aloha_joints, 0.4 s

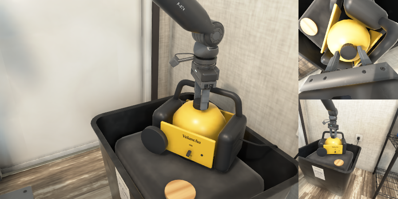R joints -14 86 -17 46 22 50 18, 795 91 321, 0 0 -100, 34 94 0, 57. Camera 285 -517 758, 41 77 -49, 88 -47 1
[-0.239, 1.502, -0.294, 0.801, 0.380, 0.879, 0.311, 0.51]

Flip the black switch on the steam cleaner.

[-0.220, 1.346, -0.232, 1.060, 0.364, 0.719, 0.104, 0.49]
